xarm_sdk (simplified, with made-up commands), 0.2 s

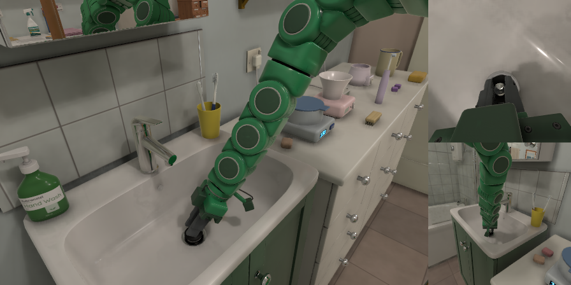R 676 85 733, 42 34 -84, 64 -77 1, 19. Camera 368 473 1273, 44 -74 -51, -87 -49 -4
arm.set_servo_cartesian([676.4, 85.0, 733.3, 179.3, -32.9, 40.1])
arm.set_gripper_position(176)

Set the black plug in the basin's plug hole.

arm.set_servo_cartesian([676.5, 85.0, 725.0, 179.2, -33.0, 40.1])
arm.set_gripper_position(0)
